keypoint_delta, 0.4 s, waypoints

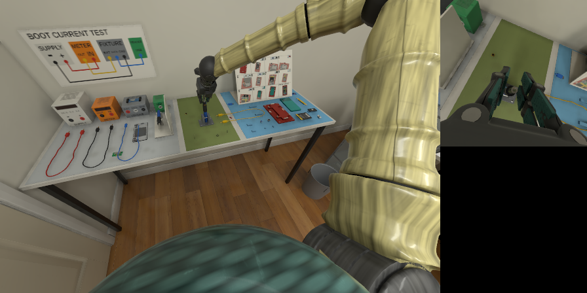R -88 410 739, -22 81 55, 93 0 37, 26. Base. Camera 1372, 0 73 68, 100 0 0

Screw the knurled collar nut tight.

R500499503496504491505504495 B500500500
